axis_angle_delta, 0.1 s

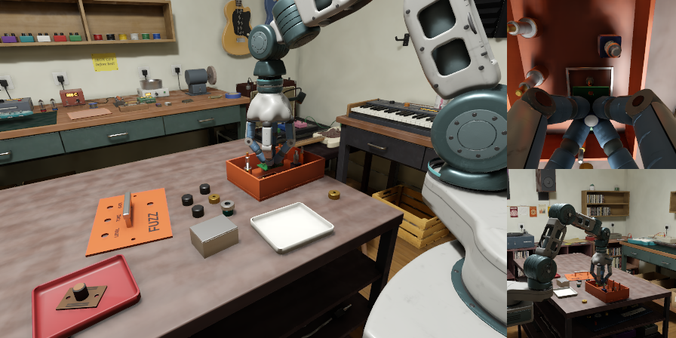R 568 4 957, -1 0 -100, -71 70 1, 12, tips 0 -16 157, 15 0 157, 0 15 157, -16 0 157. Base. Camera 29 404 1222, 77 -50 -41, -55 -83 -3

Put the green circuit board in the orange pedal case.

position: 0.0 0.0 -1.6; rotation: -0.08 -0.93 -0.35 0.4; gripper: 0.0; thumb: 0.0 0.9 -0.4; index: -1.6 0.0 -0.8; middle: 0.0 -1.4 -0.8; ring: 1.5 0.0 -0.8
